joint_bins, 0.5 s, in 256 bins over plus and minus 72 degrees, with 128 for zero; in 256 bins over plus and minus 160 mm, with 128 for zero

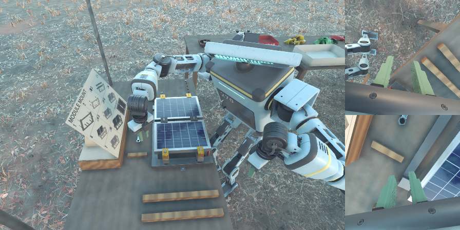R joints 131 14 -105 61 106 -85 124, 630 -104 950, 0 1 -100, -98 -20 0, 24. L joints 97 72 -47 132 99 -110 -31, 365 331 989, 1 0 -100, 100 1 1, 34. Torso joints 380. Base. Camera 839 460 1643, -41 -60 -69, -82 57 0

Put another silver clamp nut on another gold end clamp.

135 163 124 164 125 130 128 56 129 128 128 128 128 128 128 79 127 128 128 128
